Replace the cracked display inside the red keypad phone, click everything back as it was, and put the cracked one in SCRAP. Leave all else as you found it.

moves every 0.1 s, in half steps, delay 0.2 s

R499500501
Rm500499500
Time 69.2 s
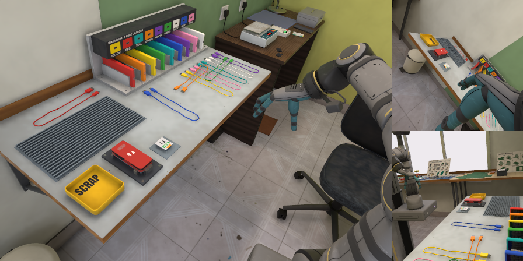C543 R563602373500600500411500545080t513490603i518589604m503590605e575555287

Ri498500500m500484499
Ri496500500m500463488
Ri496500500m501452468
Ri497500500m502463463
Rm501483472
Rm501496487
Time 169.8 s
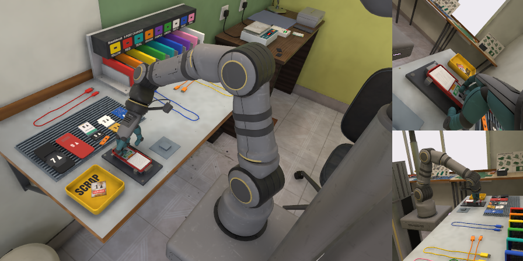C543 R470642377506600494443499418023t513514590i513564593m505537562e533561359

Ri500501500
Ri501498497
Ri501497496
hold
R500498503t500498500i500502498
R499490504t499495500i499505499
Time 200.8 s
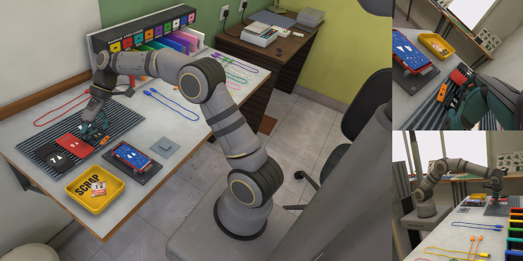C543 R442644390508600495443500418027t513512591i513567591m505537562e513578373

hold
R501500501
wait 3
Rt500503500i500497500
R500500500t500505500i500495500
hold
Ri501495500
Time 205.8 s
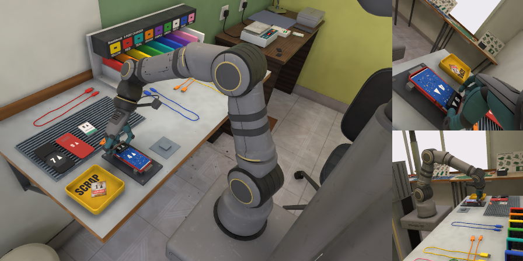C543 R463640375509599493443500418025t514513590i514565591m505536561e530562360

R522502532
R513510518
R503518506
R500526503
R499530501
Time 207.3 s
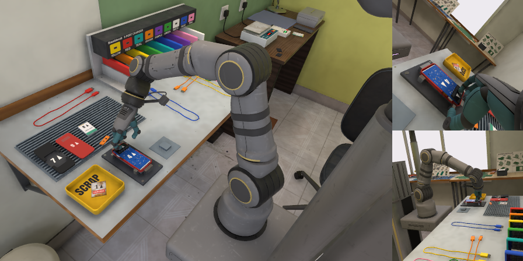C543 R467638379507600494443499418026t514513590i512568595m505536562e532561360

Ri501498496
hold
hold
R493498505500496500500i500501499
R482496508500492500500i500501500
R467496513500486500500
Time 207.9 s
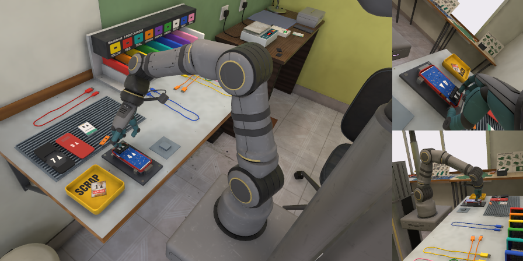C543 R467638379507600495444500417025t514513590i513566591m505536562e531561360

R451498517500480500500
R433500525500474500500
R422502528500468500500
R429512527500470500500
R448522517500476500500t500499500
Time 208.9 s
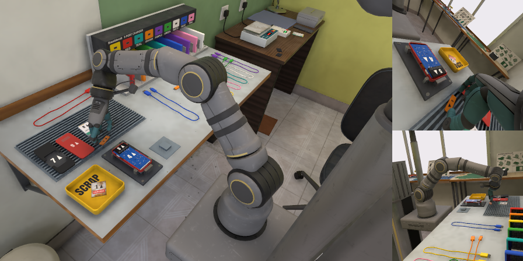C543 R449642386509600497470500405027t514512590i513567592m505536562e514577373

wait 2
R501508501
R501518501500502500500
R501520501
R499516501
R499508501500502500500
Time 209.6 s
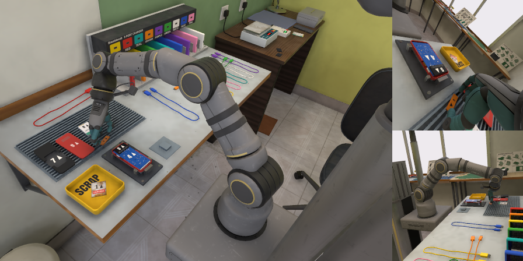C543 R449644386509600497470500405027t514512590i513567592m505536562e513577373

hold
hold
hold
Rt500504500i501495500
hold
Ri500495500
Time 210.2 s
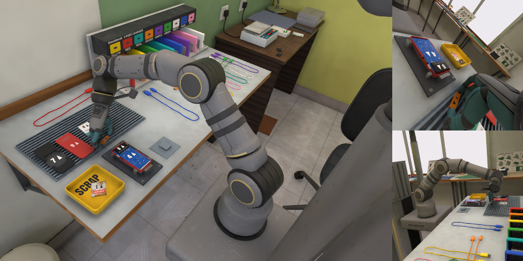C543 R448646386509600497469500405027t514512590i513567592m505536562e513578373

Rt500503500i500495500
Ri500495500
Rt499498500i500499499
Rt500502499i501496498m500500499
Rt500505499i501494498m500500497
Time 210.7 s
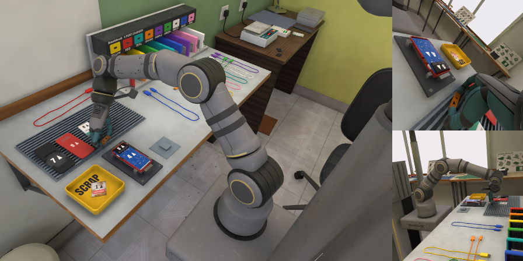C543 R448645386509600497469500405021t513515591i514561592m505536562e513578373

R501498501t501506499i501494498
R500496500t501507498i501492498m500500497
R500488500500502500500t501507498m500500497
R500478500500504500500
R510468495499506499500t500507498m500500497
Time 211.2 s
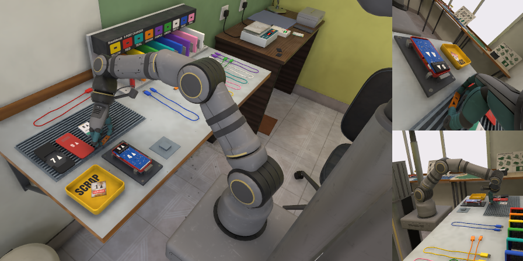C543 R448645386509600497469500405020t514515591i514561592m505536559e513577373

R524462486499510499500
R544466470499514499500
R565476454499516499500m500500498
R581490442497518497500
R590496436498518496500
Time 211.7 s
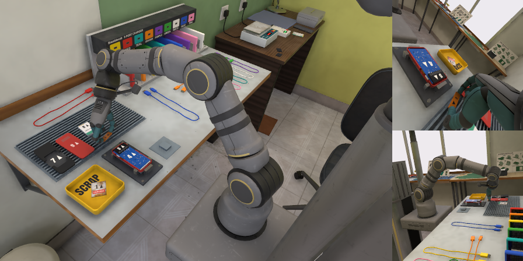C543 R453639383509600496462500407020t514516591i514561592m505536555e521569368

R592500436498520496500m500501499
R592500436498520496500
R584500442496518496500
R569500452497514497500
R548502466497510497500
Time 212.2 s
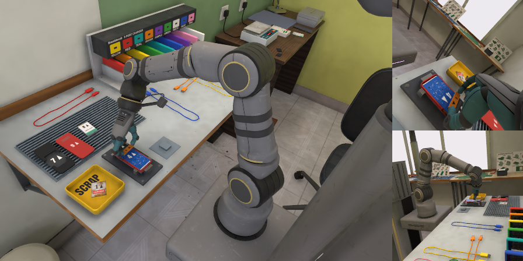C543 R472638369510599494449500414021t514516591i514561592m505537553e537558353

R530506479500506497500
R515506490500504497500
hold
hold
hold
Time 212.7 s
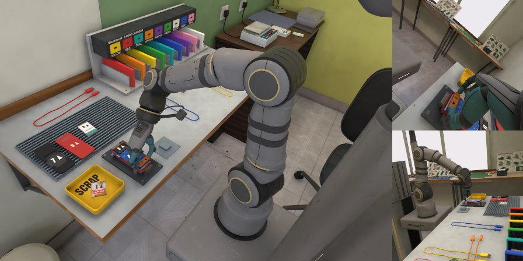C543 R481639362511599493444500417021t514516591i514561592m505537553e542556346

R500500503502502504500
R500502503505502510500
hold
R501504501
R499506501
R499508501
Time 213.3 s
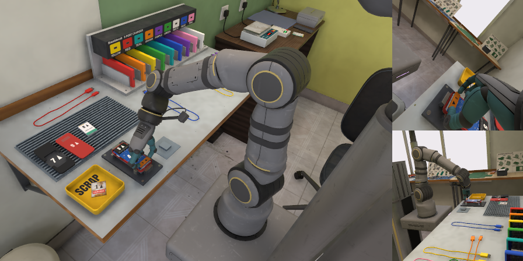C543 R481639362507600495443500418021t514516591i514561592m505537553e544556345

hold
hold
hold
Rt499505498i501493498m500500499
Rt500502499i501498499m500500499
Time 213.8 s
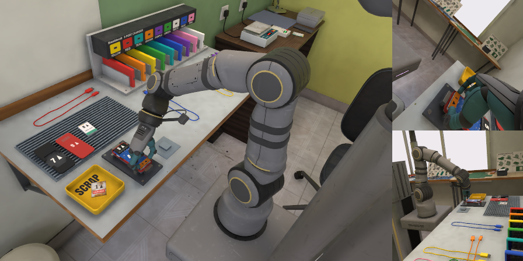C543 R481640362507600495443500418021t514516591i514561592m505537553e543556346

Rt500499500i500501500m500500501
Rt500498500m500500501
Rt500497500i499502500
Rt499497500i499504500m500500502
Rt499499500m500499505
Rm500500505
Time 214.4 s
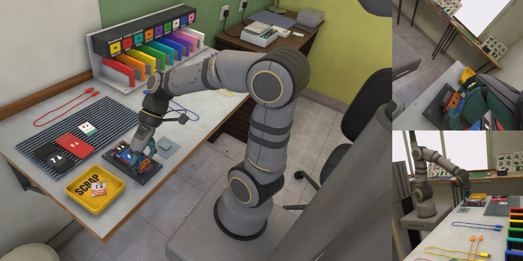C543 R481640362507600495443500418024t514513591i513563592m505537554e543556346

Rm500500505
R501494501m500500504
R502488504
R512488519m500500502
R523494535500498500500
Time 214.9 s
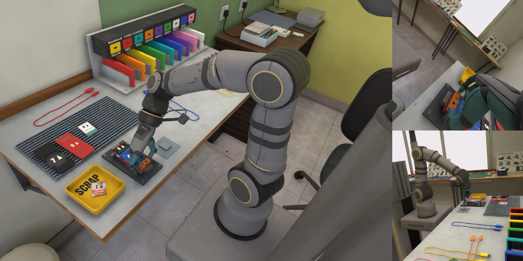C543 R481640362507600495443500418025t513513591i513565592m505537561e544556345

R522502532
R513510518
R503518506
R501526501
R500532503
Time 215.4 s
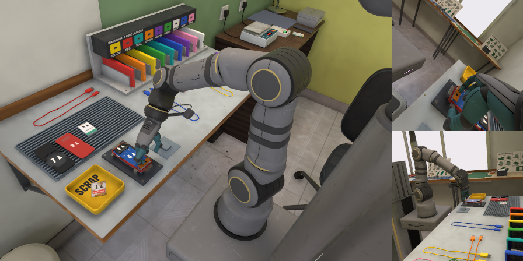C543 R485640367507600495443500418025t513513591i513565592m505537562e543556346

R501536501i500500501
hold
Ri499501506
R504510504
R504494504i498502509
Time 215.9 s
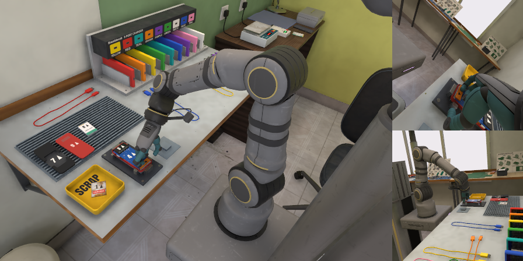C543 R484642366506600493443498418025t513513591i514565586m505537562e542556348

R503482503
R501476501i499502507
R499480501
Ri500501500
Ri500499497
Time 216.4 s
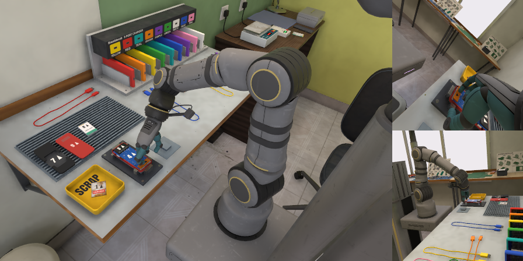C543 R485639367507600494443499418026t513513591i513567595m505537562e544556346

hold
Ri500499497
hold
Rt500497500i500502499
R492498500t500495501i500505501
R477496501501500501500
R456494500
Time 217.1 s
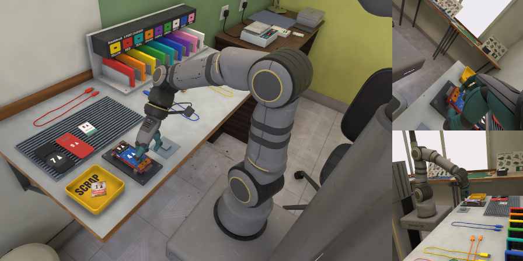C543 R484638367507600495443500417029t513511591i513568592m505537562e544556346

R436496501
R415498500500500503500
R398500501502500504500
R387500499503500506500
R383500500
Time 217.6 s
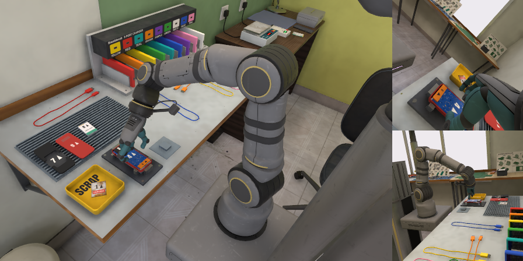C543 R470637367506600496444500417033t513508592i513571593m505537562e537558352

R381500499503500506500
R381500502
R381500499503500506500
R383500500
R383500500503502506500
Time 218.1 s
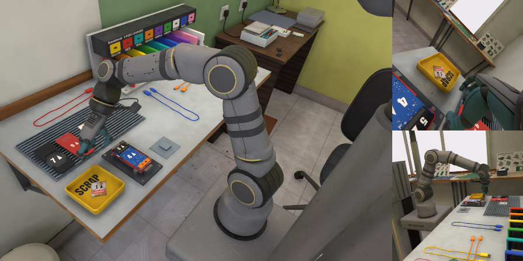C543 R444637367504600498444500417033t513508592i513571593m505537562e522565361

R385500500
R401502501503500506500
R421504500
R449510502
R472514501
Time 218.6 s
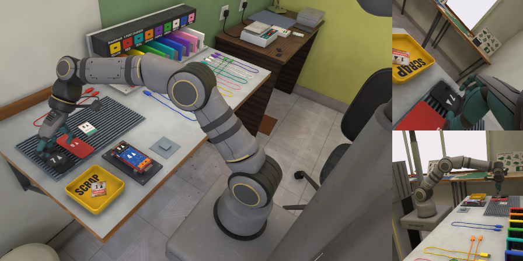C543 R421638367501600499444500417033t513508592i513571593m505537562e506579365

hold
hold
R501500501
hold
hold
hold
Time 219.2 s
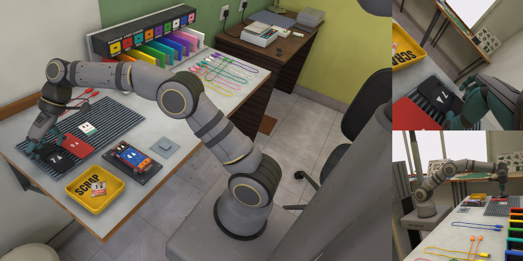C543 R417640367501600500444500417033t513508592i513571593m505537562e503583365

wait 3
R501510501500498500500
R501522501500496500500
R501526501
R501520501500496500500
R501510501
hold
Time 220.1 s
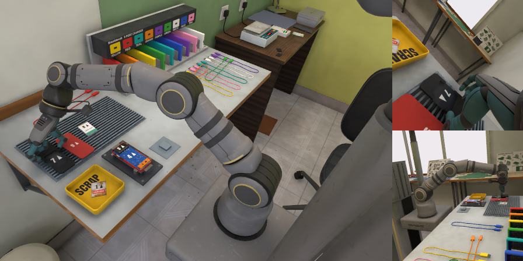C543 R417643367501600500446500416033t513508592i513571593m505537562e502584366

hold
hold
Rt500505499i500495499
hold
hold
Rt500500499i500500499
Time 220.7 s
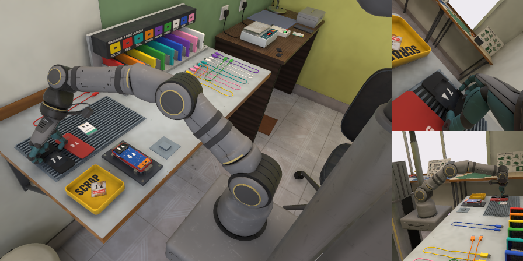C543 R418644367501600500446500416028t513511591i513567592m505537562e502585366

Rt500502499i500498499m500500499
Rt500503499i500497499m500500497
R500498500t500504499i500496499
R500494500m500500497
R500486500i501495499m500500498
R501476501t500504499m500500498
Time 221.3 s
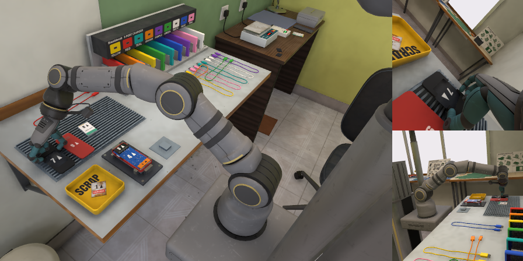C543 R417644367501600500446500416027t513512591i513567591m505537559e502585366

R510466501499502499500t500505499i501493499m500500498
R524456503
R551460507t500506499i501492498m500500497e541448489
R582472508499500499500
R607488512497502497500
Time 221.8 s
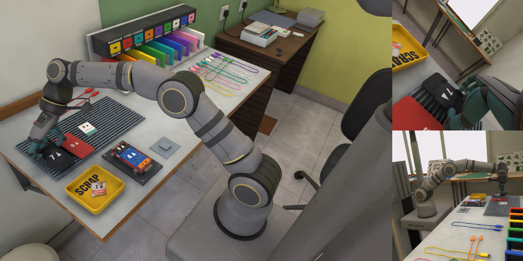C543 R420638367501600499445500416027t513513591i513567592m505537557e505580365

R618496511t500507499i501492498m500501498
R621500511498502496500
R621500511
R619500513498500496500
R619500513498502496500
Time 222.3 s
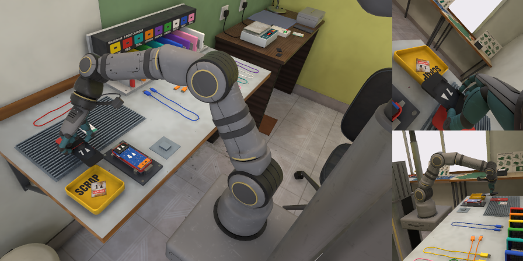C543 R443635369502600498444500417027t513512591i513567591m505538553e523565361

R609500512
R590502509
R560508506
R533514506497500497500
R514514502
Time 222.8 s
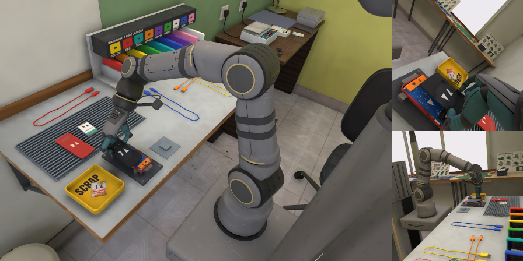C543 R466636371503600498443500418027t513512591i513567591m505538553e536558354

hold
hold
hold
hold
hold
R500506503500500497500
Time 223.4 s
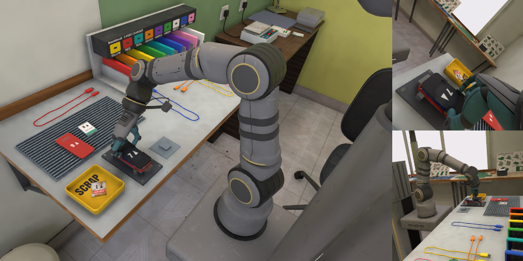C543 R469638371505600496443500418027t513512591i513567591m505538553e536558354

R500512503498498496500
R504512501
R504508498
R504506498
R503508500
hold
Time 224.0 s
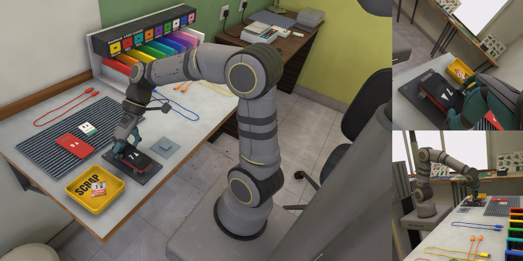C543 R469640371506600496444500417027t513512591i513567591m505538553e535559355

R501504501
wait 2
Rt501504499i501496499
Rt499500500i500499500
Rt499499500i500501500
Rt500498500i500502500
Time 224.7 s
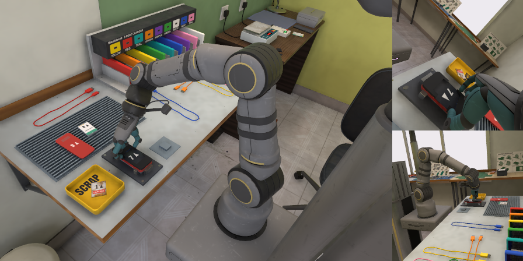C543 R469640371506600496444500417027t513512591i513567591m505538553e535559355

Rt499497501i500503501
Rt500497501
hold
Rm500500501
R500496500m500499504
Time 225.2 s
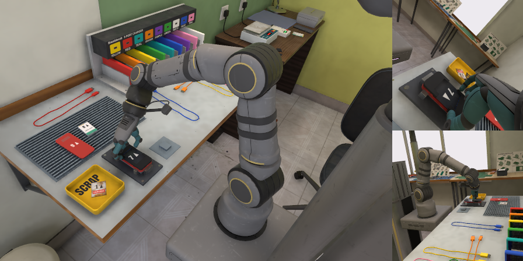C543 R469641371506600496444500417032t512509592i513570592m505538553e535559355

R500488500m500500505
R514484508499502499500m500500505
R540488521m500500505
R550498525m500499504
R537510518m500499503
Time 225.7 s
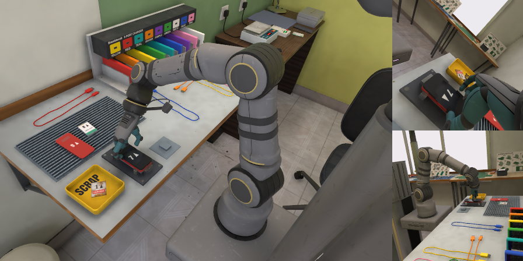C543 R472639372507600495443500418032t512509592i513570592m505538559e536558354

R514520508
R503528503
R501532501
R501536501
R501536501
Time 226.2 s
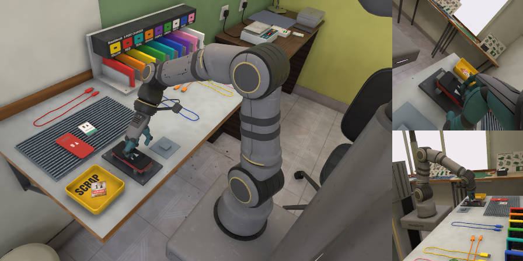C543 R476641374506600495443499418032t512509592i513570590m505537562e537558354

R503532503i499500504
R503520503i499501507
R503504506
R503488506i499502509
R502478504i499502508
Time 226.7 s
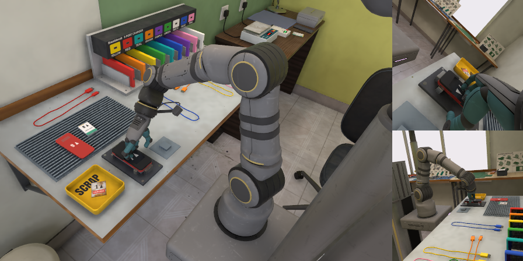C543 R476642374505600493443497418032t512509592i513570588m505537562e537559355

R501478501
R499484499
Ri500499498
Ri500498497
Ri500499497
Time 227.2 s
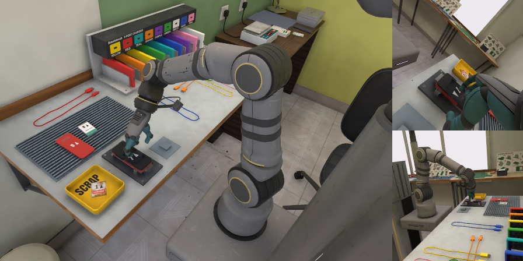C543 R477639374507600495443500418032t512509592i512571595m505537562e538558353

hold
Ri500500499
hold
hold
R499500501
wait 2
R492496506t501505499i501495500
R481492512
R461492521500502500500t501504499i501496499
R442494530500504500500i500499499
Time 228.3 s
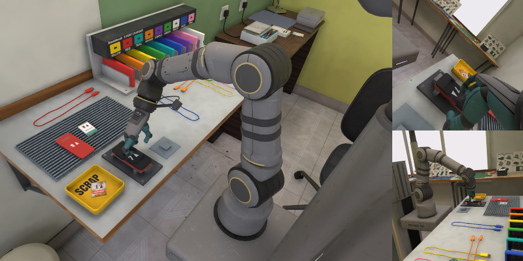C543 R475638375507600495443500418027t513512591i513567592m505537562e537558354

R417498543500506500500
R400498552500506500500
R389500558500506500500
R386500561500506500500
R385500559501506501500
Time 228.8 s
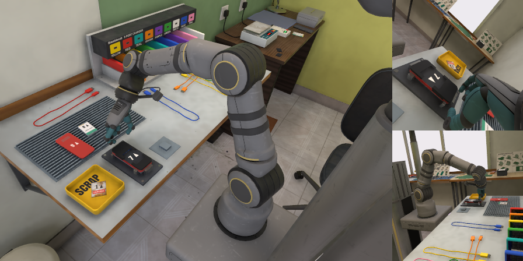C543 R458637384508600495440500420025t513513591i513565591m505537562e526565365

R389502558501506501500
R404506550500506503500
R428512539
R457520523500504503500
R481522512
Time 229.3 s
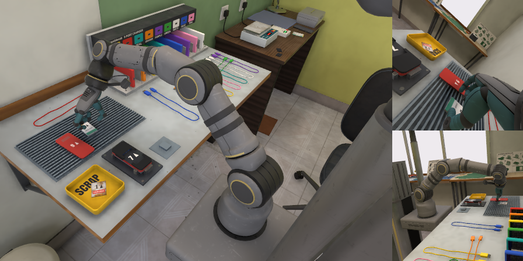C543 R435638395508600494437500422025t513513591i513565591m505537562e509583376

R494518503
hold
hold
hold
R501508501
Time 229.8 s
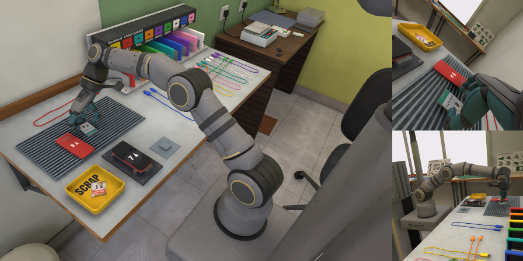C543 R433641396507600494437500423025t513513591i513565591m505537562e508587377

R501518501
R501522501
R500518500
hold
hold
hold
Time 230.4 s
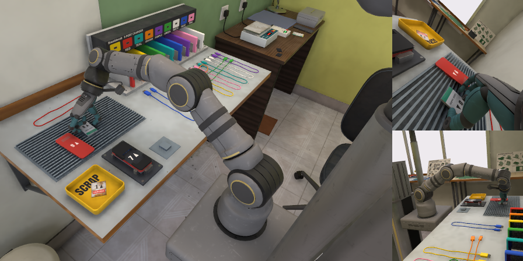C543 R433645396507600494436500423025t513513591i513565591m505537562e507587377

Rt500502500i500497500
Rt500504500i500495500
hold
Ri501495500
Ri501495500
Rt501502500
Rt500498500i500499500
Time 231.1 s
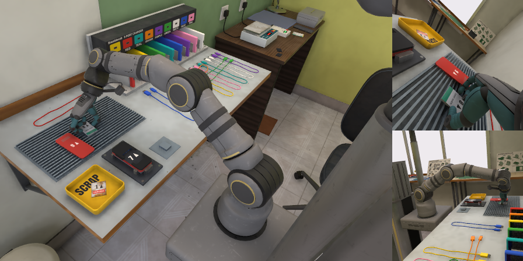C543 R433645396507600494437500423018t513517591i514560591m505537562e507587377

R501500501t500502499i500498499
Rt500505498i501495498m500500497
Rt500506498i501494497
hold
R500496500t500507498i501491497m500500497
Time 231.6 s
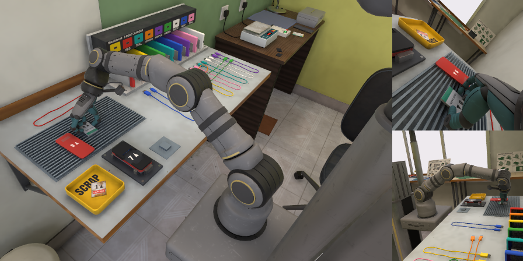C543 R433645397507600494437500423018t514517591i514559591m505537560e507587377

R500490500
R500480500m500500497
R504470498501498501500
R522464485m500500497
R544466470501496501500
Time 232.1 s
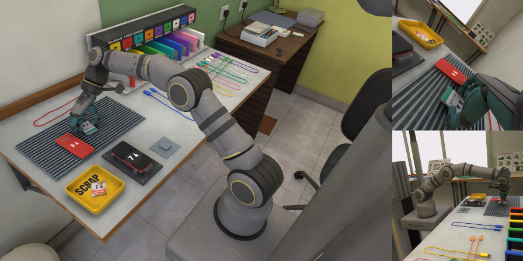C543 R433642396506600495437500423018t514517591i514559592m505537556e508587377

R573474451501496501500
R594488434501494501500m500501498
R608496425501494501500
R610500422501494501500
R612498424501494501500
